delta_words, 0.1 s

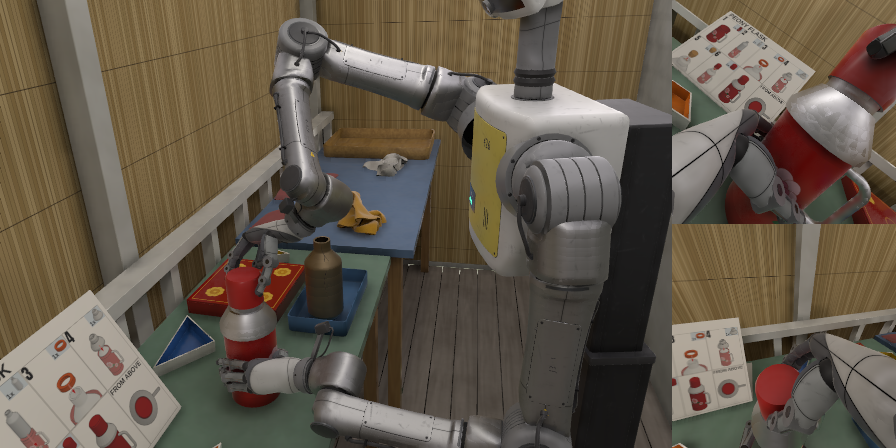R -197 511 928, -39 82 -41, -72 1 70, 62, tips 12 10 134, 26 88 135, 7 89 135, -11 47 60. L -201 684 921, -43 32 85, 90 4 44, 102, tips 9 9 133, 22 -114 134, 6 -104 136, -12 -104 131. Base. Camera 773, -2 39 92, 100 4 0

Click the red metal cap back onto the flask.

R right 1 down 12 close 15t502537493i498480497m500481496r500500500 L right 0 tipaway 0 close 15t515458502i498517504m500510500r500502500 B500500500
